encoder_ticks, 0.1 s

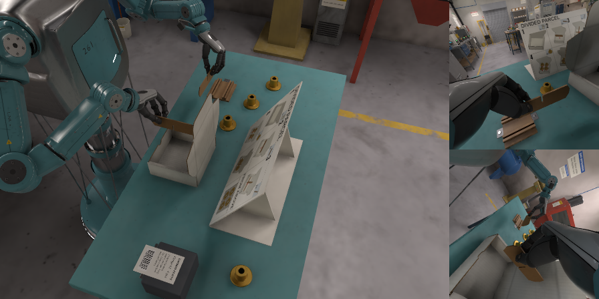R joints 32 53 -47 137 55 -60 -23, 351 -118 188, 37 3 -93, 11 99 8, 0, tips 15 39 125, 21 52 126, 4 54 125. L joints 3 33 -7 120 46 -66 30, 416 198 129, -3 -49 -87, -100 6 0, 0, tips 15 -40 124, 21 -54 125, 4 -54 125. Torso joints 446. Base. Camera 772 -843 1057, -18 60 -78, 96 27 -1
2414,2652,1516,3609,2670,1366,1789,0,15,39,125,21,52,126,4,54,125,2080,2427,1963,3411,2577,1294,2384,0,15,-40,124,21,-54,125,4,-54,125,446,0,0,2048

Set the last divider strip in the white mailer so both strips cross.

2414,2653,1516,3609,2670,1367,1789,0,16,52,121,20,44,123,4,51,123,2105,2360,1888,3440,2469,1263,2446,0,16,-50,121,21,-47,123,4,-51,124,446,0,0,2048
